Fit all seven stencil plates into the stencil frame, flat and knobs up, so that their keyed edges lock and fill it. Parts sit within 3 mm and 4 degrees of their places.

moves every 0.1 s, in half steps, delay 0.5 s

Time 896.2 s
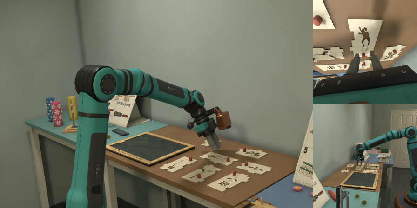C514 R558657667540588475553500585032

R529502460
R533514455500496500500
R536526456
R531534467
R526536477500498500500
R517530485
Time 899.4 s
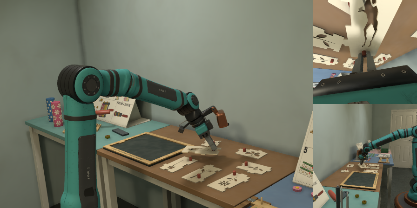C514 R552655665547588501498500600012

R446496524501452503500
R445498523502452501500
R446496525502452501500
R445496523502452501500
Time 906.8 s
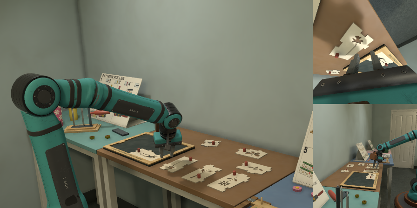C514 R505656652494589546401499488032

R564498413498548498500
R558498421498542499500
R549500435499534498500
R536500452497526499500
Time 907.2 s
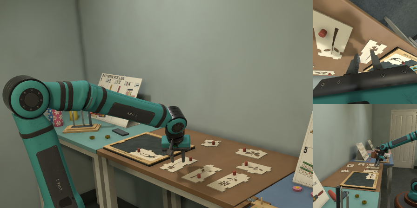C514 R516657637507589546401499517032

R522502469499516498500
hold
R503500494499504498500
hold
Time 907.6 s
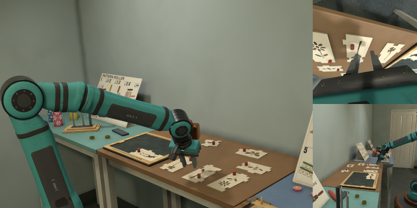C514 R527656623519589541409499542032

hold
hold
hold
hold
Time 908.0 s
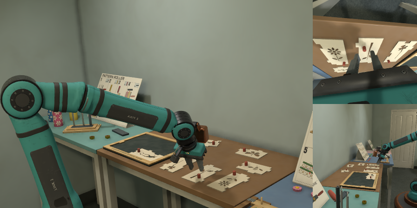C514 R531657618523589539414500551032

R502512508
R505526516
R508538521
R509540518
R507532515
R506524510
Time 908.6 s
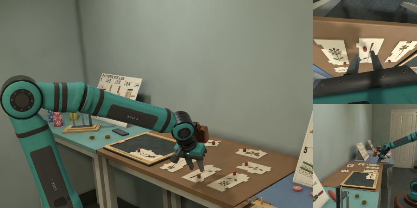C514 R531657618524589538414501551032

hold
hold
hold
R497498499501500502468
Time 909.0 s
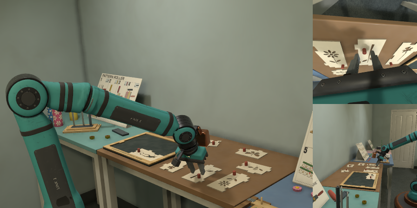C514 R532663621523589538414501551032

hold
hold
hold
hold
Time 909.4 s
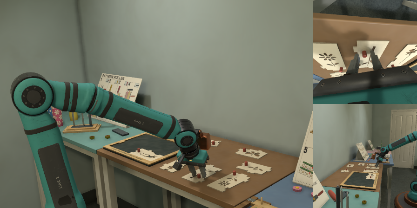C514 R533666622524589538414501551032

hold
R498482501
R492464507
R476448526
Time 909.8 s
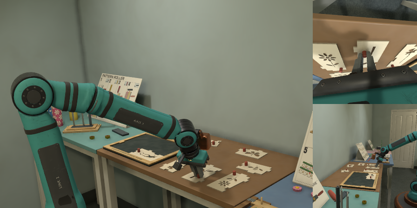C514 R533666622523589539414500551012

R457442549
R437452573
R425466592
R415480603
R410490606
R408496607
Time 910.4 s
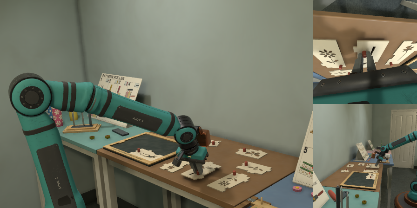C514 R531660624523589538414500551012

R408498607
R411498608
R411498608
R408498607501502502500
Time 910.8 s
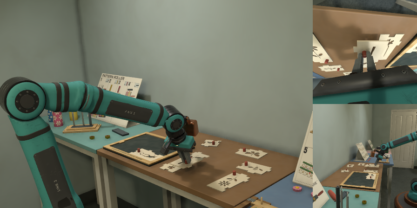C514 R519655640523590538414501552012

R408498607
R408498607
R409498608
R409500608
